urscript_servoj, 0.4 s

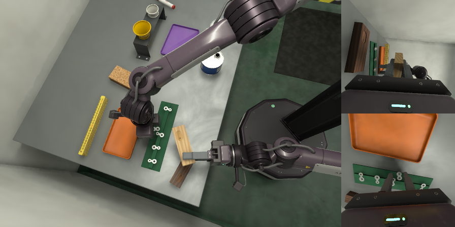R joints 66 11 -11 6 -40 -67 -117, 668 -293 35, -1 1 -100, -51 -86 0, 30. L joints 21 1 -55 65 21 7 -68, 619 -131 115, 86 -52 0, 0 0 100, 20. Torso joints 837. Camera 655 -57 764, -10 -32 -94, -85 52 -9
servoj([1.1447, 0.1915, -0.1899, 0.1091, -0.7049, -1.1687, -2.0449]) # right
rq_move(186) # right
servoj([0.3622, 0.0226, -0.9666, 1.1310, 0.3751, 0.1161, -1.1935]) # left
rq_move(210) # left
set_torso([0.837])

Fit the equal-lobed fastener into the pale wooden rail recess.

servoj([1.1401, 0.1937, -0.1959, 0.1160, -0.7005, -1.1630, -2.0469]) # right
servoj([0.3639, 0.0212, -0.9662, 1.1305, 0.3742, 0.1146, -1.1928]) # left
rq_move(255) # left
